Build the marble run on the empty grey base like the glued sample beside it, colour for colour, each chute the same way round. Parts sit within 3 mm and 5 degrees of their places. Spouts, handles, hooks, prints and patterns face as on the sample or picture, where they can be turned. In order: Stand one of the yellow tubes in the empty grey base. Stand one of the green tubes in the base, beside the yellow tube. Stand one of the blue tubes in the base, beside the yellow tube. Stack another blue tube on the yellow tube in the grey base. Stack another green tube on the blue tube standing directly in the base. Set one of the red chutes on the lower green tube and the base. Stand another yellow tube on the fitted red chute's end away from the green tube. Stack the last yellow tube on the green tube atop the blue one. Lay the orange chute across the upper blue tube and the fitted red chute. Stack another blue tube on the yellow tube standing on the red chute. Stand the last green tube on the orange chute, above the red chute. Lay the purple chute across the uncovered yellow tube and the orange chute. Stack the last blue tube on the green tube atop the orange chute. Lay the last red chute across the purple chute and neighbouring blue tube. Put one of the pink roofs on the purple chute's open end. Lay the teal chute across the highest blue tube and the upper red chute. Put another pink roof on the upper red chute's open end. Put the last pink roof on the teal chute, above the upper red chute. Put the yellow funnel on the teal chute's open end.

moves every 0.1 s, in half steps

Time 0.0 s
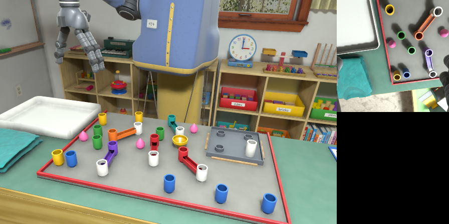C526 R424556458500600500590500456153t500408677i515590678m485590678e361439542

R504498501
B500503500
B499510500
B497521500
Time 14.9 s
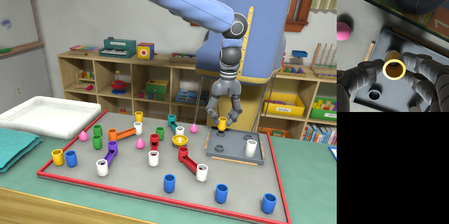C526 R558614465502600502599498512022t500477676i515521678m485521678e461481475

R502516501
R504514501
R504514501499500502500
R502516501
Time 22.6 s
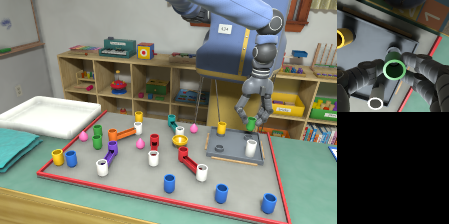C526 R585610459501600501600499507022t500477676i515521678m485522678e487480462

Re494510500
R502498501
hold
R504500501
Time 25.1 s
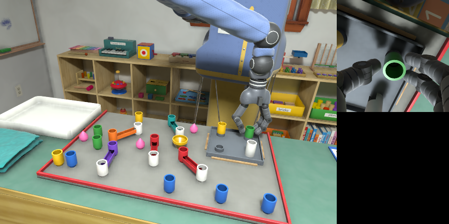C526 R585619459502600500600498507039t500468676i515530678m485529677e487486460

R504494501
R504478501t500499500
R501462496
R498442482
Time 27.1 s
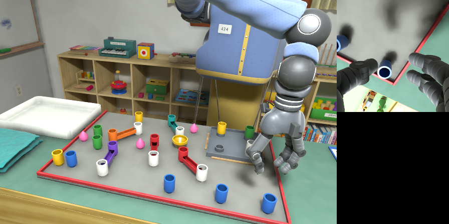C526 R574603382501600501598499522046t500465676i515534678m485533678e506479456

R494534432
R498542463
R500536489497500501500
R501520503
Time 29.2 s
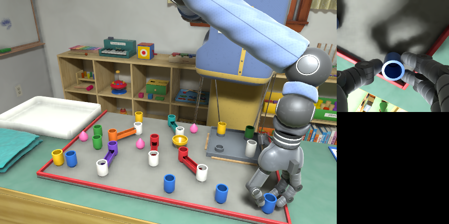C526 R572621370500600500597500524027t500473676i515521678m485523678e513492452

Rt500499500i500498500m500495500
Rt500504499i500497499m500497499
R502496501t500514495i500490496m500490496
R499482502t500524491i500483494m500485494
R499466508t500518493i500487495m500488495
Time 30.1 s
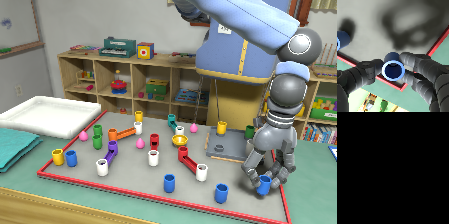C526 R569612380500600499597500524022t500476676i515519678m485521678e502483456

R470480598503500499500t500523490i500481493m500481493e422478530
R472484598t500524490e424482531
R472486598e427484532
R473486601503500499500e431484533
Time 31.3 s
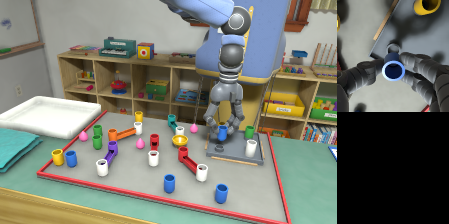C526 R552608438502600500597498524022t500476676i515519678m485521678e463474477

R500520506
R502506501
hold
hold
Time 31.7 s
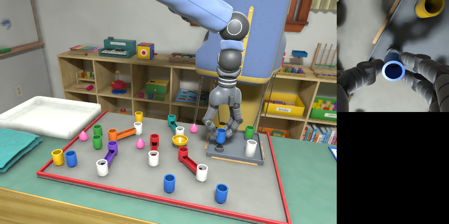C526 R552611439502600501597498524022t500476676i515519678m485521678e462476476

hold
hold
R504498499
hold
hold
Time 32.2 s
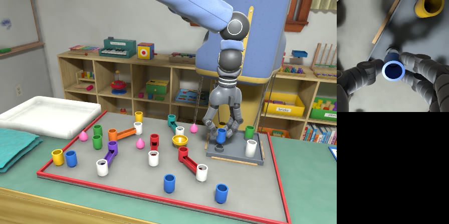C526 R552611439502600501597498524022t500476676i515519678m485521678e463476476

hold
R503504503
R503512503499500502500
R503518503
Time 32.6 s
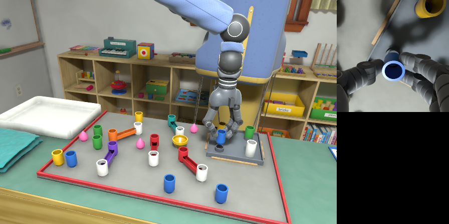C526 R552612439501600501597499524022t500476676i515519678m485521678e463477476

R506518502
R504516501
R502514501
R502514501
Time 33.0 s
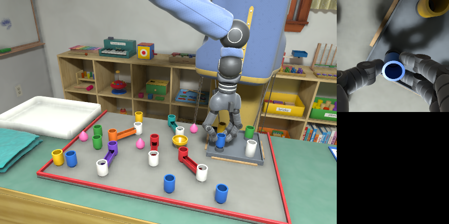C526 R552616439501600501597499524022t500476676i515519678m485521678e463480474

R504516501
R504518501
R502520501
R502516501
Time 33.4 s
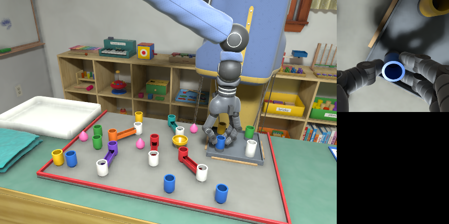C526 R552619439501600501597499524021t500476675i515518677m485521677e464482474

hold
hold
R502504501t500512496i500490497m500490497e500500500
R502498501t500499500i500499500m500499500
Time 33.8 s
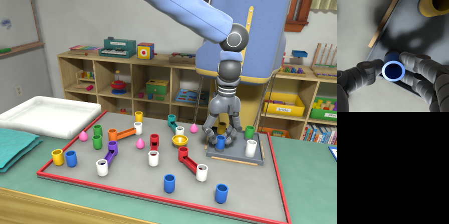C526 R552619439501600501597499524022t500476676i515519678m485521677e464482474

R501498503t500499500i500501500m500501500
R501498503t500498500i500503500m500503500
Rt500497500i500504500m500504500
Rt500492500i500512500m500509500
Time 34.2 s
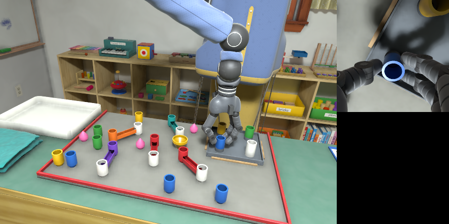C526 R552619439501600501597499524029t500472676i515522678m485525678e464481474

Rt500490500i500513500m500511500
Rt500495500i500510500m500508500
R502494501i500504500
R502480501
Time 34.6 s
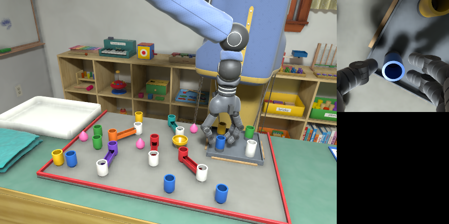C526 R552618439501600501597499524046t500465676i515533678m485534678e464481474

R503462497
R500440483
R497430461500498500500e504454514
R492444432499494502500e513464505
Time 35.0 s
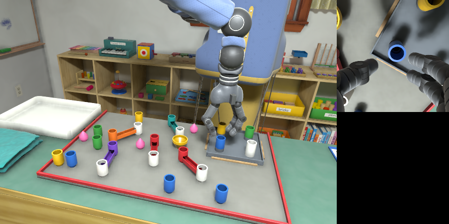C526 R551606433501600500597499525046t500465676i515533678m485534678e464474476

R488468407499492502500e522484491
R486490395500492500500e529498483
R482498392499490502500e533506478
R484502395497490501500e536514475
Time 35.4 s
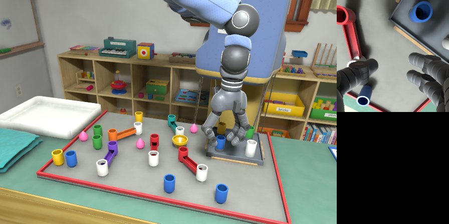C526 R548604411501600501595499532046t500465676i515533678m485534678e470472473

R484502395497490501500e539514473
R484504395497490501500e547516470
R486506394497490501500e552520467
R486512400497492501500e552528465
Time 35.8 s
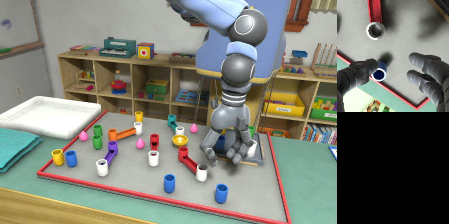C526 R544605389501600501592499539046t500465676i515533678m485534678e480474467

R489520411497494501500e550534467
R493530442497496501500e536534475
R499532472
R501520492
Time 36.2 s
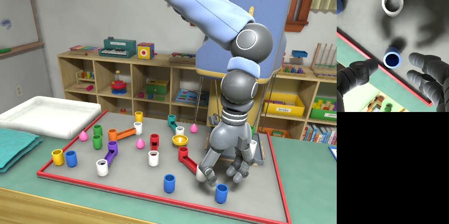C526 R542611378501600501591499541046t500465676i515533678m485534678e487480462

hold
R501500503497500501500
hold
hold
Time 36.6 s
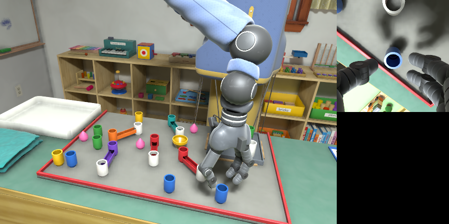C526 R542612378500600500591500541046t500465676i515533678m485534678e487481462

R502512501t500503500i500496500m500496500
R502528501i500495500
R502538501t500504500i500495500m500495500
R502536501t500504501i500495500m500496500
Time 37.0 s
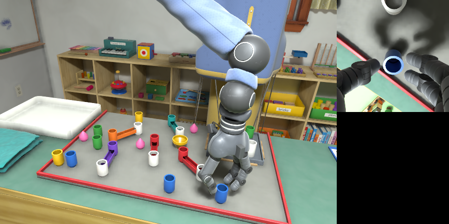C526 R542618378500600500591500541038t500469676i515529678m485529678e487484461

R502526501i500495500m500496500
R504516501t500504500i500495500m500496500
Rt500505500i500495500m500496500
Rt500505500i500495500m500496500
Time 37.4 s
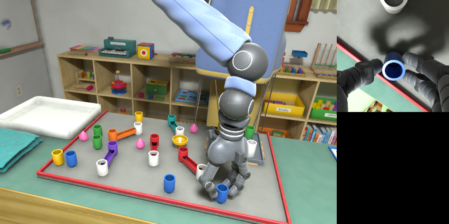C526 R542622378500600500591500541030t500473677i515524678m485525678e487487460

Rt500505500i500495500m500496500
R502498501t500500499i500500499m500496500
R502496501t500506498i500496499m500497499
R501480503t500516494i500489496m500490496
R503462510t500525490i500481493m500483493
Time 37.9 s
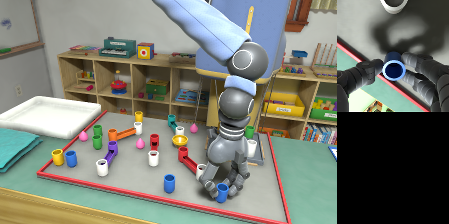C526 R542620378500600500591500541024t500476676i515522678m485523678e487487460

R510452537t500526489i500480492m500481493e482468515
R516452569i500480492e469462523
R519456591e458462530
R519466602t500524490e455468531
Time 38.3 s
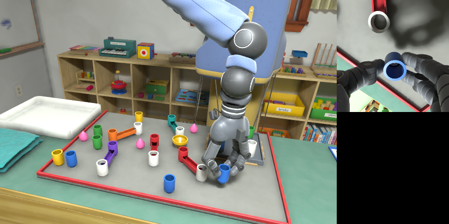C526 R544611390500600499591500541022t500478676i515521678m485522677e480478466

R520474607503500499500e459476528
R523476605e461480527
R523474605e463482527
R522474607e465482526
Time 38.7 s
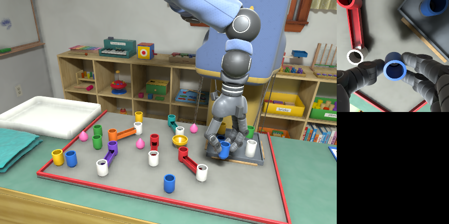C526 R548606409500600499591500541022t500478676i515521678m485522677e471472472

R524474608e468484525
R522474607e472482524
R524476608504500499500e478482522
R522476607e478482522
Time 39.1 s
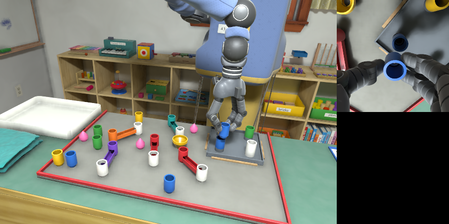C526 R553600435500600499591500541022t500478676i515521678m485522677e466467478

R522476607e478484520
R525476606503500499500e483486517
R523486603e490490511
R520498594e494500504
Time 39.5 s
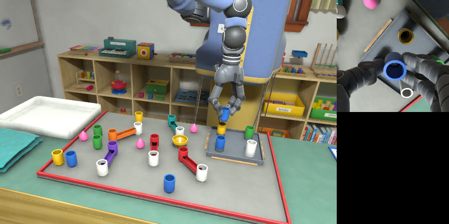C526 R557596457501600500591499541022t500478676i515521678m485522677e463463482

R514516564e498514495
R508528530e498528489
R506522508e494522492
R503508503503500499500e496510499
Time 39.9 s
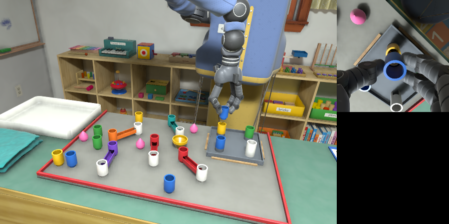C526 R559601465501600501591499541022t500478676i515521678m485522677e463466480

hold
hold
R502504501
R500512500
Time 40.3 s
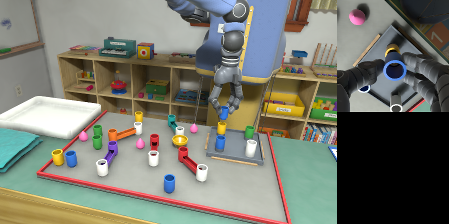C526 R559601465501600501591498541022t500478676i515521678m485522677e463466480

R502518501
R502520501
R504518501498500499500
R502514501
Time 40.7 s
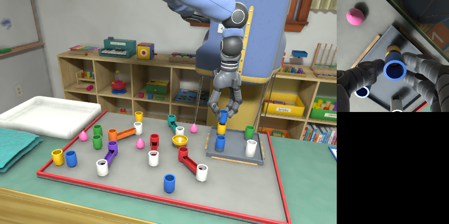C526 R558605465502600501591498541022t500478676i515521678m485522677e463470478

R502514501
R502516501
R502520501
R501520503
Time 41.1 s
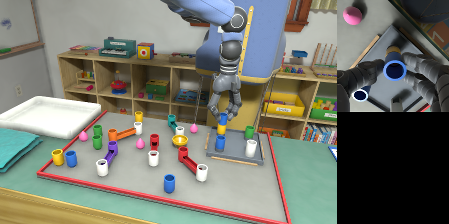C526 R558609465502600501591498541022t500478676i515521678m485522677e463473477

R501514503
hold
hold
R502504501t500512495i500490497m500491497
R504498501t500499500i500499500m500499500
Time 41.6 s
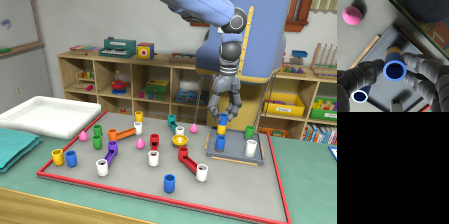C526 R558609465502600500591498541022t500477676i515521677m485522677e463473477

R503498503t500499500i500501500m500501500
R501498503t500498500i500502500m500503500
Rt500497500i500504500m500504500
Rt500492500i500509500m500508500
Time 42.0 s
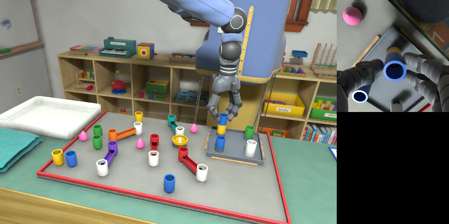C526 R558609465502600501591498541030t500474676i515525678m485526677e463473477

R504498501t500491500i500511500m500509500
R504486501i500508500m500506500
R504470501e498476512
R496446501i500501500e491458526
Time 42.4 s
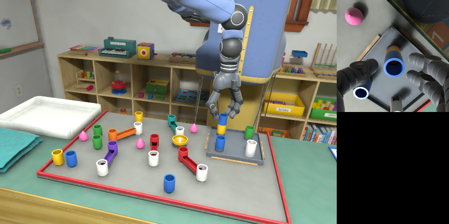C526 R558605465502600501591498541046t500466676i515534678m485533678e463471478

R484426499e477446543
R456434498500496500500
R425462497502490501500
R400490495502486501500
